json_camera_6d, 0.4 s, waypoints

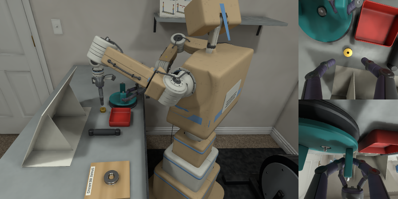R -151 -10 1075, -87 47 14, 16 54 -83, 11, tips 0 -13 145, 0 14 146. L -268 -4 1028, -4 84 54, 29 53 -80, 67, tips 0 42 146, 0 -41 146. Base. Camera 653, 4 -84 -54
{"right": {"position": [-0.151, -0.010, 1.075], "rotation": [0.465, 0.700, 0.543, 0.161, 0.536, -0.829], "gripper": 0.011, "thumb": [0.000, -0.013, 0.145], "index": [0.000, 0.014, 0.146]}, "left": {"position": [-0.268, -0.004, 1.028], "rotation": [0.956, -0.127, 0.264, 0.290, 0.529, -0.798], "gripper": 0.067, "thumb": [0.000, 0.042, 0.146], "index": [0.000, -0.041, 0.146]}, "base": [0.000, 0.000, 0.000]}

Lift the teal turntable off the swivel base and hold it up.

{"right": {"position": [-0.148, -0.041, 1.058], "rotation": [0.460, 0.702, 0.544, 0.151, 0.542, -0.827], "gripper": 0.000, "thumb": [0.000, 0.019, 0.125], "index": [0.000, -0.030, 0.114]}, "left": {"position": [-0.268, -0.004, 1.027], "rotation": [0.956, -0.127, 0.264, 0.290, 0.529, -0.798], "gripper": 0.067, "thumb": [0.000, 0.042, 0.146], "index": [0.000, -0.042, 0.146]}, "base": [0.000, 0.000, 0.000]}
